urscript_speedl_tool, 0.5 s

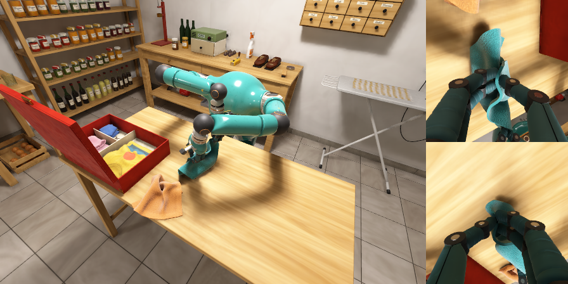R 40 593 756, 0 100 -8, 48 -7 -87, 0, tips 0 -9 145, 12 5 147, -12 4 146. L -55 600 633, -18 94 30, -62 -35 70, 0, tips 0 10 146, 12 -5 147, -12 -7 148. Base. Camera 714, 3 63 78, 100 -5 0

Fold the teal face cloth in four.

speedl(in_tool([-0.008, -0.010, -0.031, 0.04, 0.04, -0.34]), a=5) # right
rq_move(255) # right
set_thumb([0.000, 0.000, 0.000]) # right
set_index([0.000, 0.000, 0.000]) # right
set_middle([0.000, 0.000, 0.000]) # right
speedl(in_tool([-0.006, -0.003, -0.033, 0.09, 0.09, -0.28]), a=5) # left
rq_move(255) # left
set_thumb([0.000, 0.000, 0.000]) # left
set_index([0.000, 0.000, 0.000]) # left
set_middle([0.000, 0.000, 0.000]) # left
set_base([0.000, 0.000, 0.000])
